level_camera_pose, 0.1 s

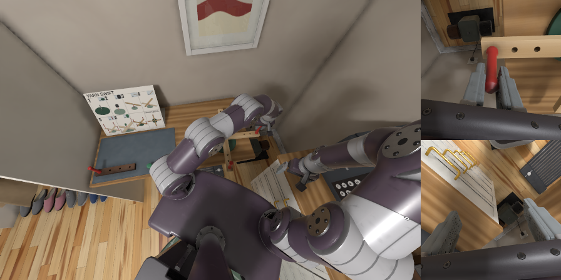R 353 635 156, -2 100 0, -91 -1 42, 94. L 295 729 480, 3 98 21, -99 0 12, 21. Base. Camera 879, -1 88 47, 100 1 0
R588659289498600500409499542094 L574682370503598521401500512021 B500500500

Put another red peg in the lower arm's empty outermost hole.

R588659289499600500409499542094 L574684370503598521401500512000
